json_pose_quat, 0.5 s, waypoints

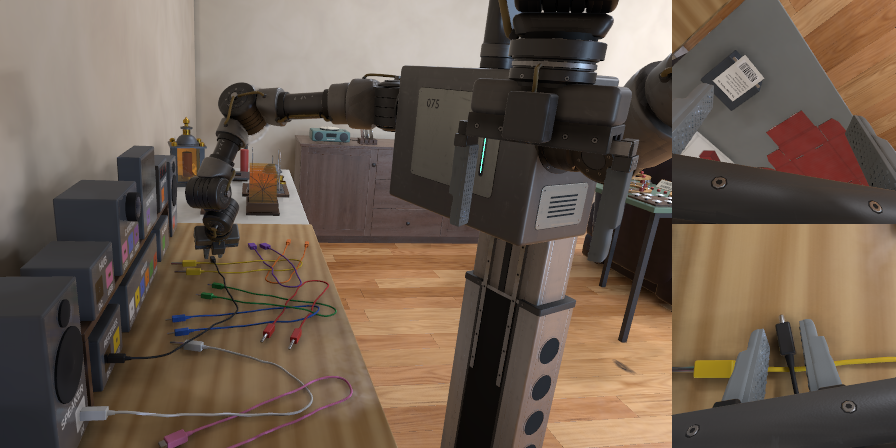R 387 -612 28, -10 -66 -74, -99 14 0, 27. L 413 397 415, 0 0 -100, -34 94 0, 110. Base. Camera 768 669 534, -49 -82 -29, -86 50 6
{"right": {"position": [0.387, -0.612, 0.028], "rotation": [0.273, 0.611, -0.705, 0.234], "gripper": 0.027}, "left": {"position": [0.413, 0.397, 0.415], "rotation": [0.002, 0.175, -0.985, 0.000], "gripper": 0.110}, "base": [0.000, 0.000, 0.000]}

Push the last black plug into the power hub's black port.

{"right": {"position": [0.387, -0.612, 0.016], "rotation": [0.272, 0.612, -0.705, 0.234]}, "left": {"position": [0.414, 0.397, 0.414]}}
